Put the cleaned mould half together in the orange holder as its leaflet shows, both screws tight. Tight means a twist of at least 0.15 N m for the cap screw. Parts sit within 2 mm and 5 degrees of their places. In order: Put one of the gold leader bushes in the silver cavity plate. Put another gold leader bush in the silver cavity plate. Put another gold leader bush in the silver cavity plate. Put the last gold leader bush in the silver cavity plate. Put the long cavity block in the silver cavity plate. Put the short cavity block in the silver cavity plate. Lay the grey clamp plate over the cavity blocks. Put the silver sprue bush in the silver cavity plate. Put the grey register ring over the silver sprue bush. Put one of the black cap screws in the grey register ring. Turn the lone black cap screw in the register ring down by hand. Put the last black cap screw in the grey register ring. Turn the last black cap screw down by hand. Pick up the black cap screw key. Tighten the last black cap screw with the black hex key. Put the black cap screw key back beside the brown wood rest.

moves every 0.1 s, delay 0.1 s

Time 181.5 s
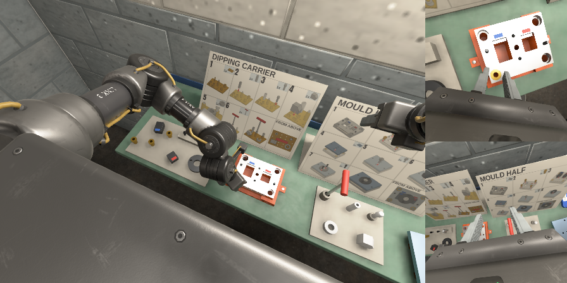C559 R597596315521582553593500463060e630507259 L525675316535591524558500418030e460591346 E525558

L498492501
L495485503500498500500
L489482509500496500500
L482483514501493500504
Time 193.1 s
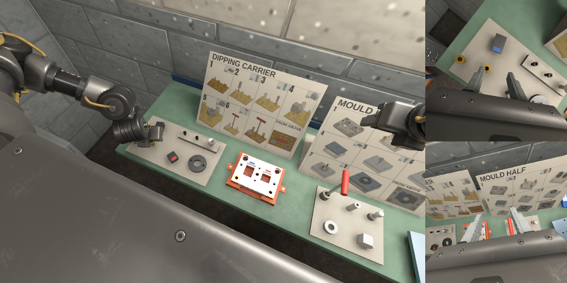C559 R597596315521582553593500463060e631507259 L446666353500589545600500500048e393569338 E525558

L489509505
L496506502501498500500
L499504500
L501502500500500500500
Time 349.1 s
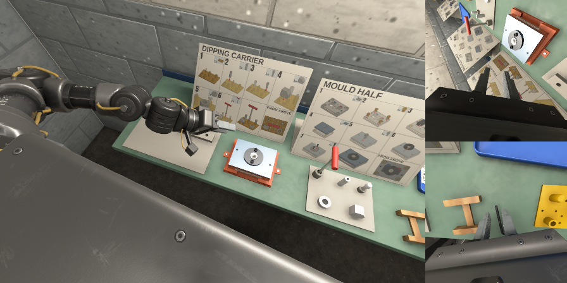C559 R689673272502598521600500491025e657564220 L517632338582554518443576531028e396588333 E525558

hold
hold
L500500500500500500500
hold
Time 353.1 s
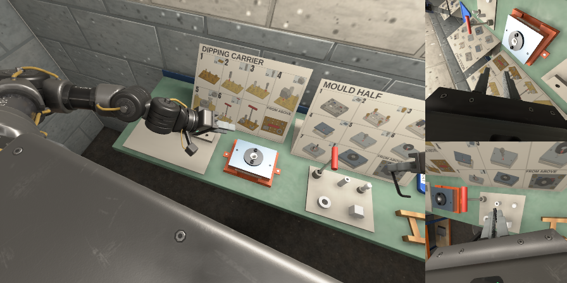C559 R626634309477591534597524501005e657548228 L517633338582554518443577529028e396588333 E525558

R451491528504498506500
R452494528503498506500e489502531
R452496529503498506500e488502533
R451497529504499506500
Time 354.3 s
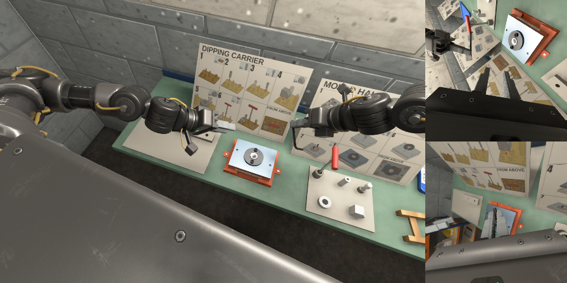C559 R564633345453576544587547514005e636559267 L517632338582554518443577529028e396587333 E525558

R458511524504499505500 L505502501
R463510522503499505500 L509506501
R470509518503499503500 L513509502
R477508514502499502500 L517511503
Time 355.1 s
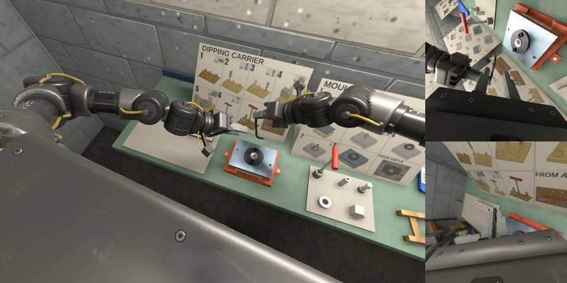C559 R539640359445569547582553520005e618572282 L528639341582554518443577529028e406595335 E525558

R498501501 L514509502
L510506502
L506504502
hold
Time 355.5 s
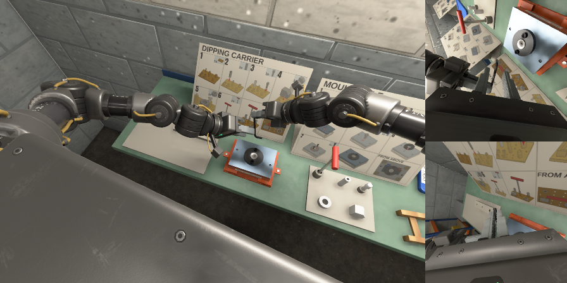C559 R539641359444568547582554520005e617573282 L534643342582554518443577529028e412599336 E525558

L501500500
hold
hold
hold
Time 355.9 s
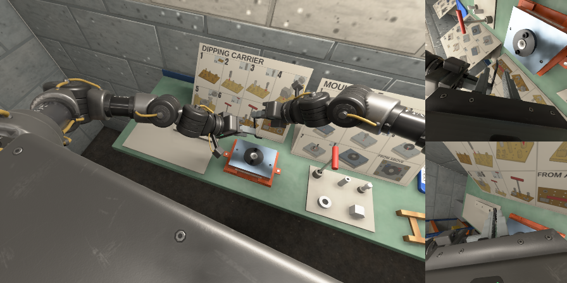C559 R539641359444568547582554520005e617573282 L534643342582554518443577529028e413599336 E525558

hold
L505504501500499500496
L510507502500499500491
L513509502
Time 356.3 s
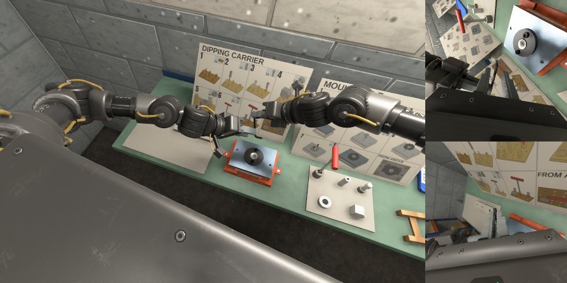C559 R539641359444568547582554520005e617573282 L536644343582554519443577529019e414600336 E525558

L513508502500500500496
L512507502
L509506501
L505503500
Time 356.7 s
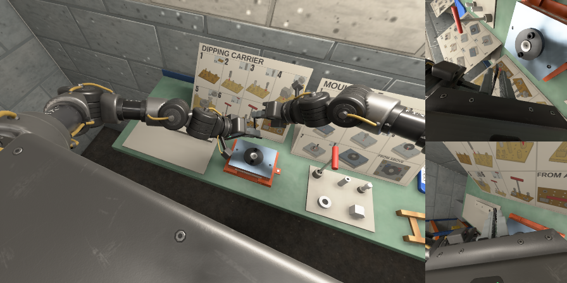C559 R539641359444568547582554520005e617573282 L541648344582554519443577529015e419603336 E525558

Le503497503
hold
L500500500500500501484
hold
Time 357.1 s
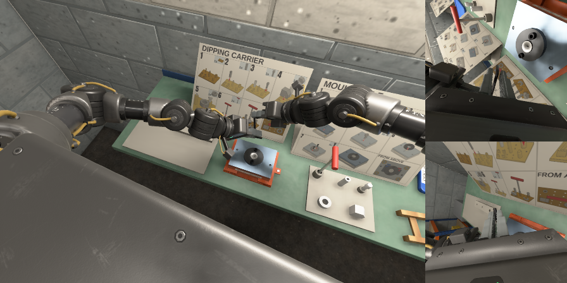C559 R539641359444568547582554520005e617573282 L542648344582554519443577529015e421603336 E525558

hold
hold
hold
hold
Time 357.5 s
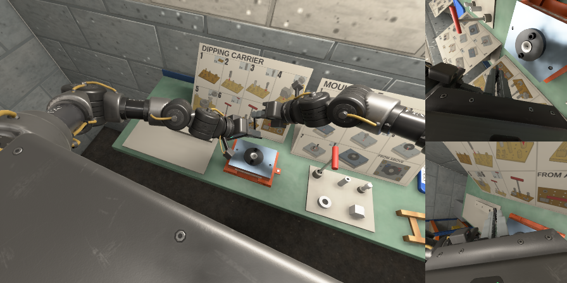C559 R539641359444568547582554520005e617573282 L542648344582555519442577529005e421602337 E525558

R500500500500500500514
hold
hold
hold
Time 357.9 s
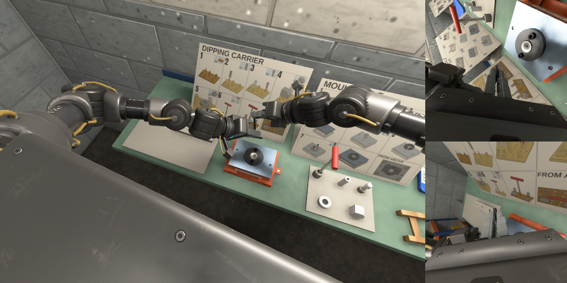C559 R539641359444568547582554520005e617573282 L542648344582555519442577529005e421602337 E525558

hold
hold
hold
hold
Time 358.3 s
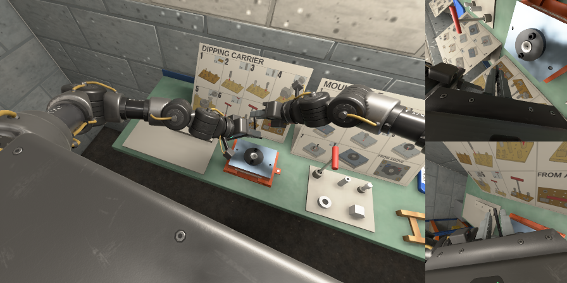C559 R539641359444568547582554520019e617573282 L542648344582555519442577529005e421602337 E525558

R503498498500500500503
R508494494
R516492490498499499506
R524493487496498499500
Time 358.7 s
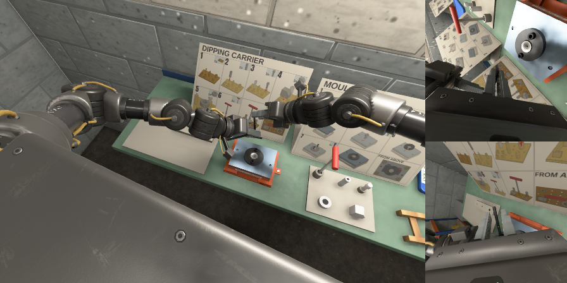C559 R541639357444569547582554519028e619572281 L542648344582554519442577529005e421602337 E525558

R530495484493497499510e518482489 L500500499500502501500
R537498482491496498500 L501501499502504503500
R543503481489496497512 L501502499503508506500
R546508480488495497500 L502503498504511508500
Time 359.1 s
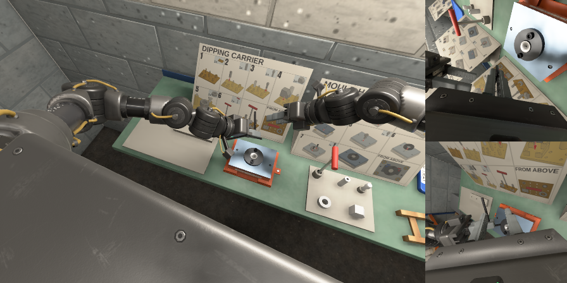C559 R555638351444574537583553518045e626565277 L542649343581556516441574532005e422602337 E525558

R546510482487494497510 L502504498505514510500
R543511484487495497500 L503505497506516512500
R537509486489495497506 L503504497507518513500
R530508488491496497500 L502505497507518514500
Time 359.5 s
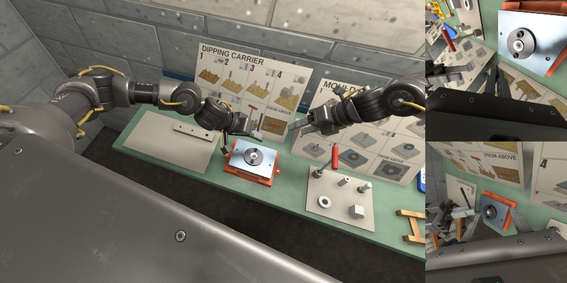C559 R573642343445582519584553514066e630560274 L543651342574567505440562551005e428595343 E525558

R522506491493497498503 L502504497507518514500
R515504494495498499500 L502504497507519514500
R509503496 L501504498507519514500
R505501498499499499500 L501505498508518514500
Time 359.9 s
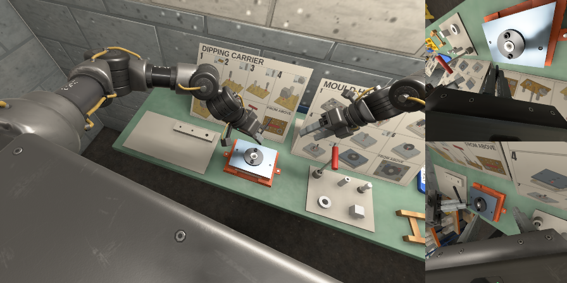C559 R582644340446584509584553513070e629558276 L544653341559581494447544572005e440587349 E525558

L502504498508518514500
R500500500 L502504498507518514500e540477505
L501504499507518514500e540478502
L501504499507518514500e539479499
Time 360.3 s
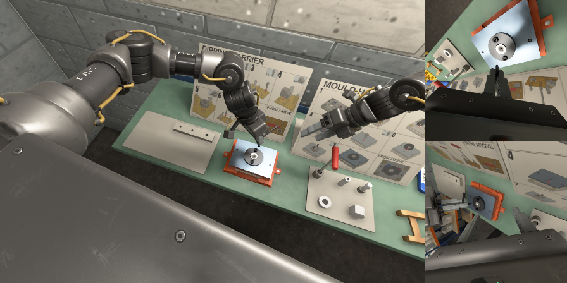C559 R583644340447584508584552513070e629558276 L544655341539591490461526589005e456578352 E525558

L501504499507518513500
L501504499507518513500
L501504499507517513500
L501505500507516512500
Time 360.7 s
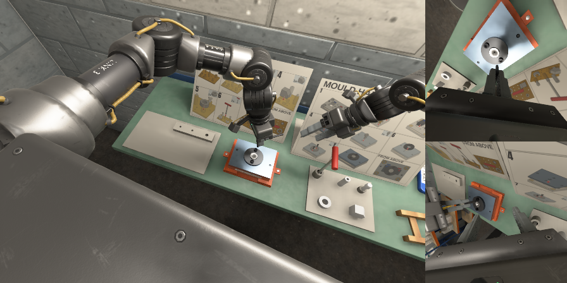C559 R583644340447584508584552513070e628558276 L545657340519598492483511598005e472570350 E525558

L501507500506514511500
L500508500505512509500
L500508501504509506500
L500508501503506504500
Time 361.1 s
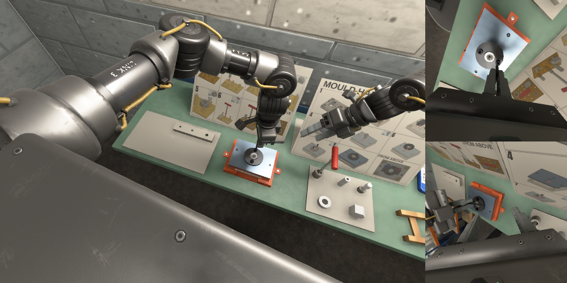C559 R583644340447584508584552513070e628558276 L545660341503600498502502600005e486567345 E525558

L499506500
L499504499
L500502500500500500500
hold
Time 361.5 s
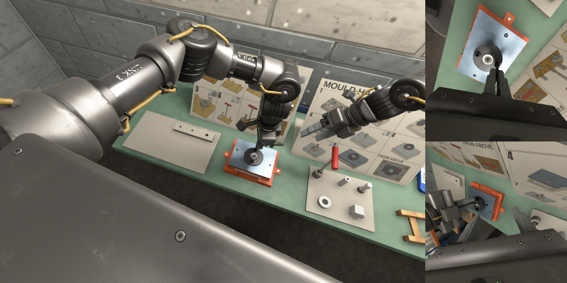C559 R583644340447584508584552513070e628558276 L545662340500600500506500600005e490568343 E525558

hold
hold
hold
hold
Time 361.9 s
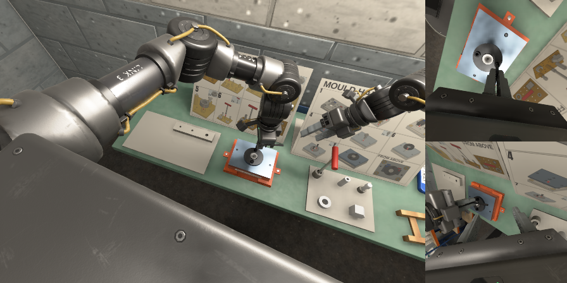C559 R583644340447584508584552513070e628558276 L545662341500600500506500600005e490568343 E525558

L500502500
L500504500
L501505499
L501504499
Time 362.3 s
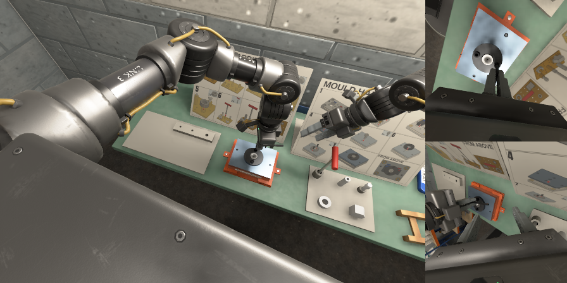C559 R583644340447584508584552513070e628558276 L545663341500600500506500600005e490569343 E525558

hold
hold
L499502501
L499502502
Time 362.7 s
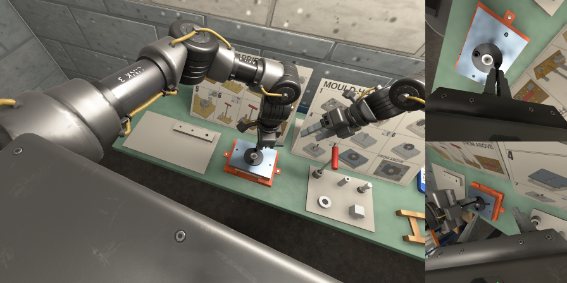C559 R583644340447584508584552513070e629558276 L545664341500600500506500600005e491569343 E525558

L501502501
L502502500
L502502499
L501502497
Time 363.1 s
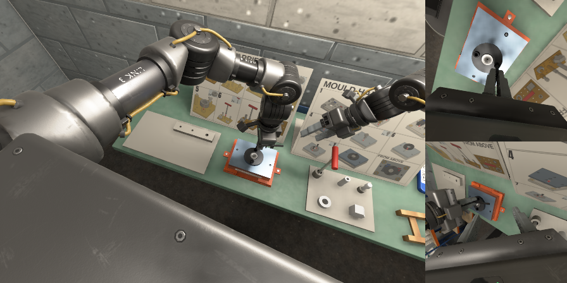C559 R583644340447584508584552513070e629558276 L546664341499600500506500600005e491569343 E525558

L500502497
L498502497
L497502498
L497502500
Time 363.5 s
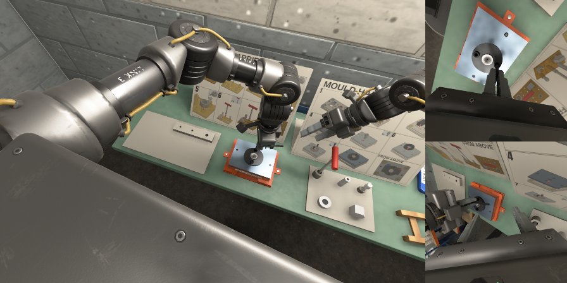C559 R583645340447584508584552513070e628558276 L545664341500600501506499600005e490569343 E525558

L498502501
L499502502500501501500
L500502500500508501500
L500502498500515500500
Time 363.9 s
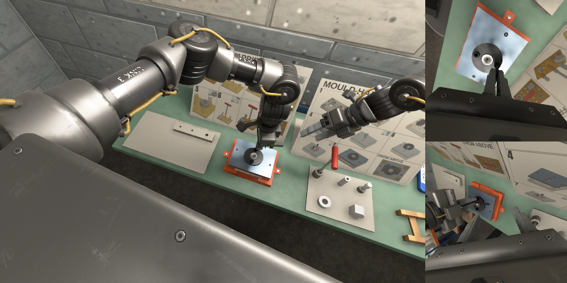C559 R583644340447584508584552513070e629558276 L545664341500600500508500600005e490569343 E525558

L500502498500519500500
L499502498500520500500
L499502498500519500500
L499502498500519500500e502494500
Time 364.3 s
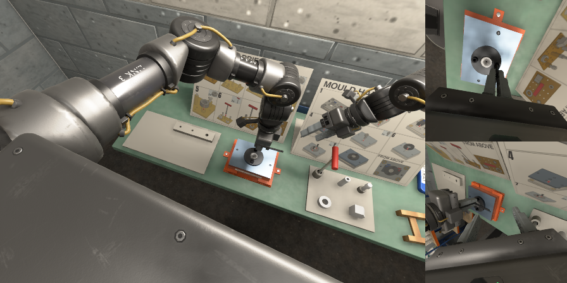C559 R583644340447584508584552513070e629558276 L545664340500600500534500594005e491568343 E525558

R500500500 L499502498500520500500
L499502498500520500500
L499503498500520500500
L499503499499520500500
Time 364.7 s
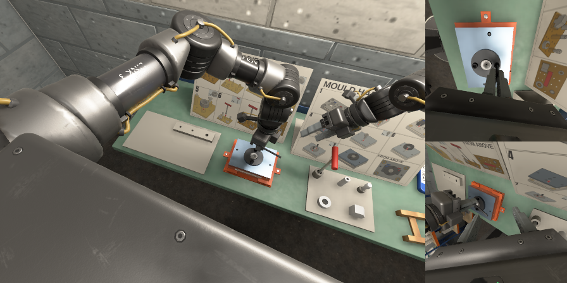C559 R583645340447584508584552513070e629558276 L545664340500600501559500581005e492566343 E525558

L499503499499519500500
L499503499500519500500
L498503499500520500500
L498503499500519500500
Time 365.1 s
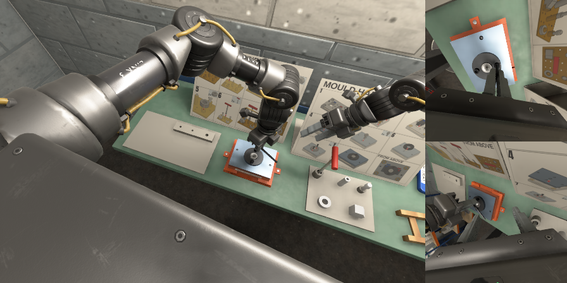C559 R583644340447584508584552513070e629558276 L545664339500600501579500561005e493564343 E525558

L499503499499512500500
hold
hold
L499503500500507500500e502496499
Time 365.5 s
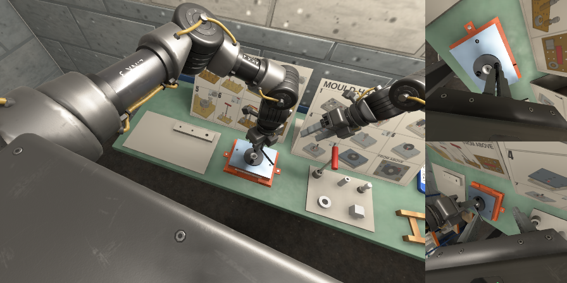C559 R583645340447584508584552513070e629558276 L544664339500600500587500549005e493563343 E525558

L499503499500515500500
L499503499500518500500
L498503499500518500500
L498502500499519500500
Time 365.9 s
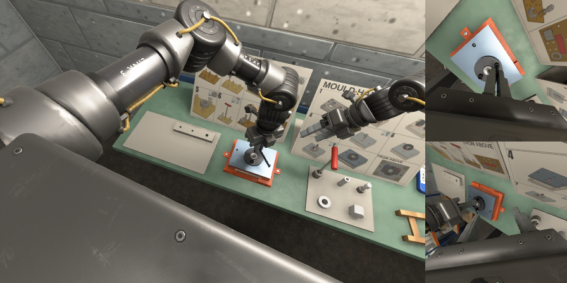C559 R583645340447584508584552513070e628558276 L544665339500600500595500531005e494561343 E525558

L499500500499518500500
L499499500500518500500
L499499500501518499500
L499499500501519500500
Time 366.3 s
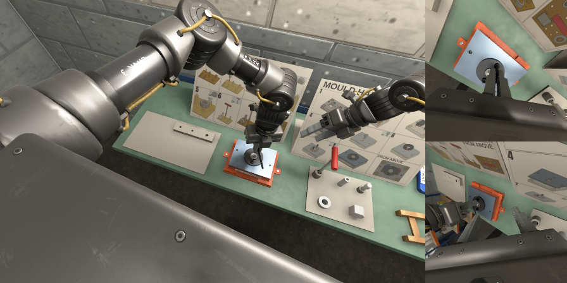C559 R583645340447584508584552513070e629558276 L543665339500600500600500505005e494560343 E525558

L499499500500517500500
L499499500500512500500
hold
hold
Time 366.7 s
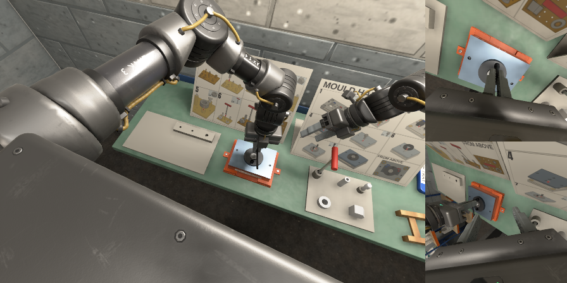C559 R583645340447584508584552513070e628558276 L543665339500600500599500486005e494558342 E525558

hold
hold
hold
L500498500
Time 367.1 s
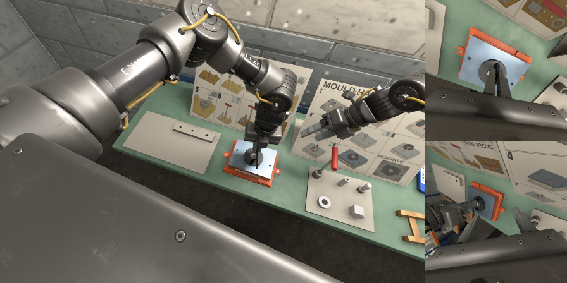C559 R583645340447584508584552513070e628558276 L543665338500600500599500486005e494558342 E525558

hold
hold
L500498500500509499500
L499498501500516499500
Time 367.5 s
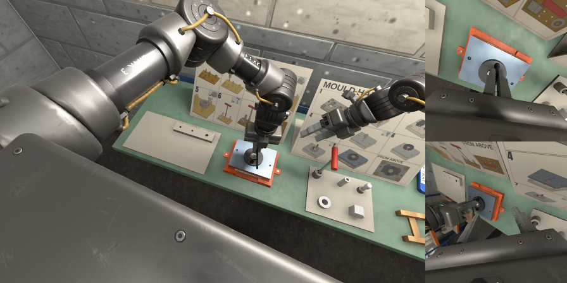C559 R583645340447584508584552513070e628558276 L543665338500600500599500485005e494558342 E525558

L499498501500520500500
L499498501501519500500
L499498501501513499500
hold
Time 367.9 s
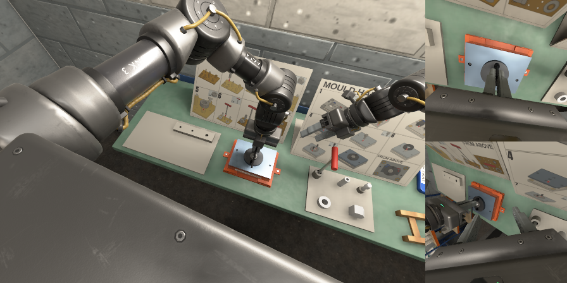C559 R583645340447584508584552513070e628558276 L542665339499600500592501462006e495556342 E525558

hold
L499498501500510499500
L499498501500516499500e497499502
L499498501501513500500
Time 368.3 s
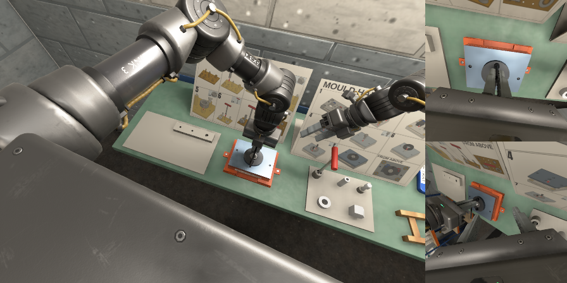C559 R583645340447584508584552513070e628558276 L542665339500600499588500453006e495556342 E525558

hold
hold
hold
L500498500500496499500
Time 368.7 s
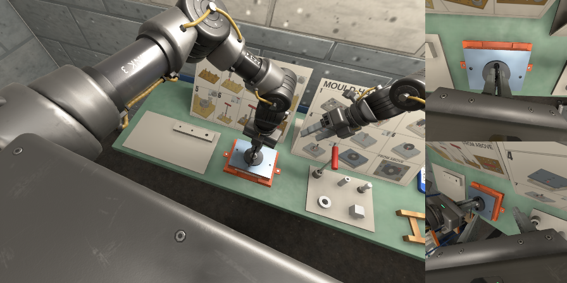C559 R583644340447584508584552513070e628558276 L542665339499600500585501448007e495555342 E525558

L500498500500489499500
L501499500500487499500
L501499500500488499500
L501499500500492500500
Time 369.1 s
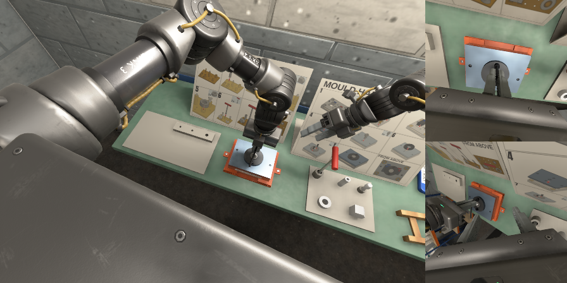C559 R583644340447584508584552513070e629558276 L542665339500600500592500461005e494557342 E525558

L500499500500496500500
hold
hold
hold
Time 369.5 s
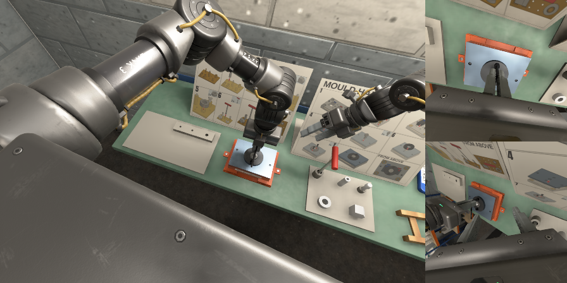C559 R583644340447584508584552513070e628558276 L542664339500600500594500466005e494557343 E525558

hold
hold
L500501500
hold
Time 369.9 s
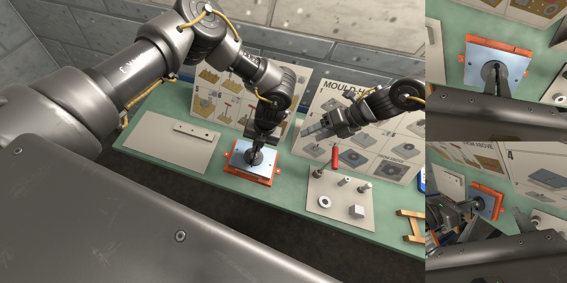C559 R583644340447584508584552513070e629558276 L542664339500600500594500466005e494557343 E525558

hold
hold
L500493499
L500487499500499500500
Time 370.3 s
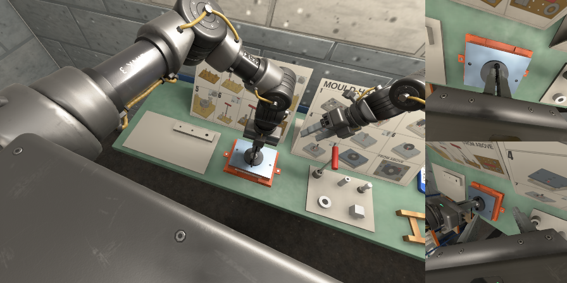C559 R583644340447584508584552513070e629558276 L542664339500600500594500466005e494557343 E525558

L499487494500493500500
L497491489500485500500
L495496484500477500500
L494500481500473500500
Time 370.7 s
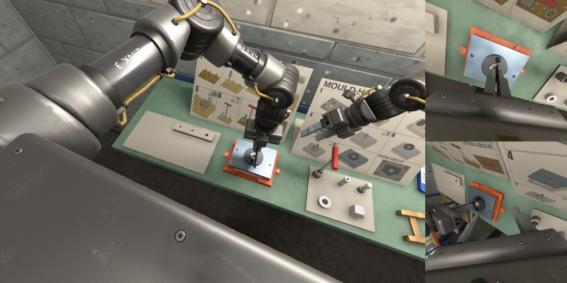C559 R583644340447584508584552513070e628558276 L542660336500600500598500481005e492555344 E525558

L494502480500472500500
L494502480500473500500
L496504486500481500500
L498507493499490500500
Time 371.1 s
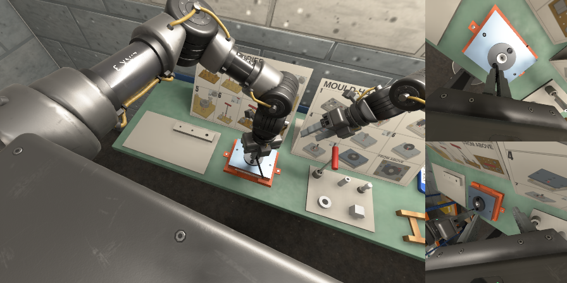C559 R583644340447584508584552513070e629558276 L539660328500600501598499520005e490559345 E525558

L499506497
L500502499500499500500
L500500500
hold
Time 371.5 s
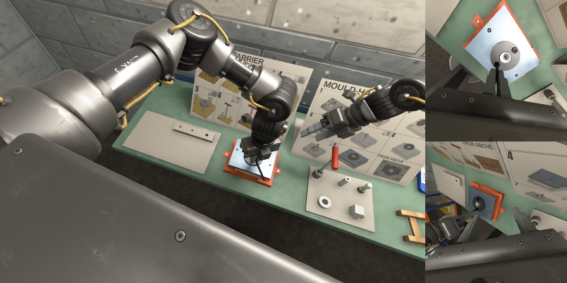C559 R583644340447584508584552513070e629558276 L539662326500600500597500526005e490561344 E525558

hold
L500502500
L500504500
L500504500
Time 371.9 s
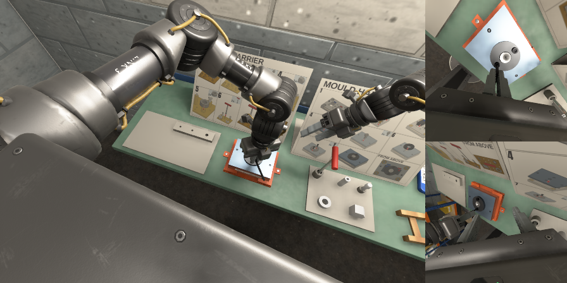C559 R583644340447584508584552513070e629558276 L539663327500600500597500525005e490562345 E525558

L500504499
hold
hold
hold
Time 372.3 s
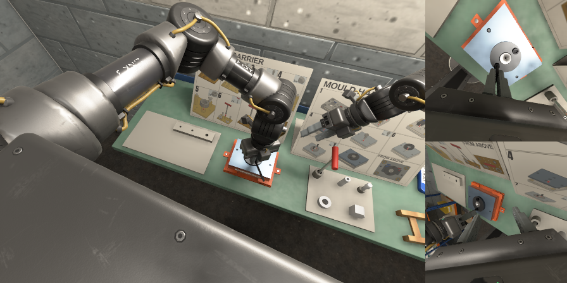C559 R583644340447584508584552513070e629558276 L539664327500600500597500525005e490563344 E525558

L499500499500508500500
L499500499500516500500e504493499
L498500499500519500500
L499500499500519500500
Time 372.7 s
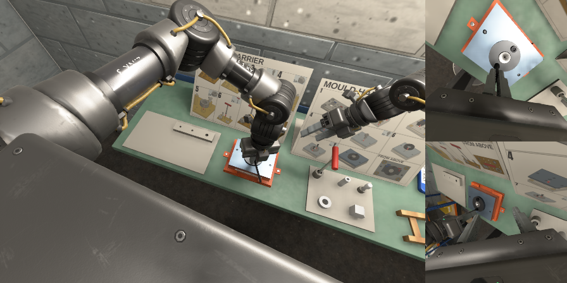C559 R583644340447584508584552513070e629558276 L539664326500600500599500511005e491561344 E525558

L498500500499519500500
L498500500499519500500
L498500500500520500500
L498500500500520500500
